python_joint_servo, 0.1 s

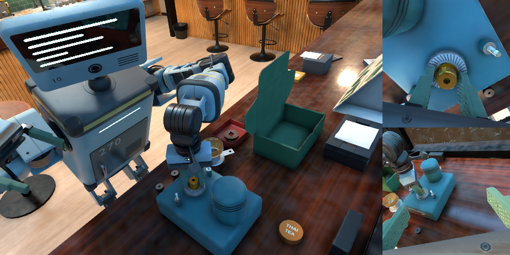R joints 74 82 14 138 -73 76 34, 344 -283 322, 77 49 -42, 51 -86 -7, 110. L joints 134 8 -93 80 -71 93 23, 495 -15 117, 0 0 -100, -76 -65 0, 33. Torso joints 426. Base. Camera 846 -325 650, -58 55 -60, 74 66 -12
right.servo_j([1.297, 1.439, 0.245, 2.408, -1.271, 1.331, 0.596])
right.gripper.move(0.110)
left.servo_j([2.334, 0.139, -1.618, 1.399, -1.247, 1.626, 0.394])
left.gripper.move(0.033)
torso.move(0.426)
base.move(0.000, 0.000, 0.000)

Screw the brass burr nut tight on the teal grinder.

right.servo_j([1.305, 1.452, 0.237, 2.405, -1.264, 1.321, 0.593])
left.servo_j([2.382, 0.137, -1.677, 1.400, -1.189, 1.579, 0.857])
torso.move(0.425)
